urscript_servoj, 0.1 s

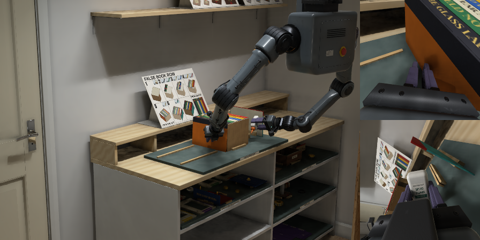R joints 17 30 -82 76 52 -4 99, 499 -115 111, 94 30 -15, 7 -60 -80, 43. L joints 17 44 -59 88 0 -18 -130, 520 205 75, 69 -34 -64, -44 -90 0, 16. Torso joints 699. Base. Camera -1673 2153 911, 76 -60 -24, -62 -78 0
servoj([0.2930, 0.5189, -1.4349, 1.3349, 0.9080, -0.0691, 1.7237]) # right
rq_move(137) # right
servoj([0.2887, 0.7763, -1.0342, 1.5323, -0.0056, -0.3134, -2.2711]) # left
rq_move(213) # left
set_torso([0.699])
set_base([0.000, 0.000, 0.0000])

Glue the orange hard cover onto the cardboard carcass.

servoj([0.2455, 0.5563, -1.4672, 1.4018, 1.0613, -0.0642, 1.5600]) # right
rq_move(147) # right
servoj([0.2930, 0.7611, -1.0380, 1.5273, -0.0041, -0.3223, -2.2759]) # left
rq_move(212) # left
set_base([0.000, 0.000, -0.0001])
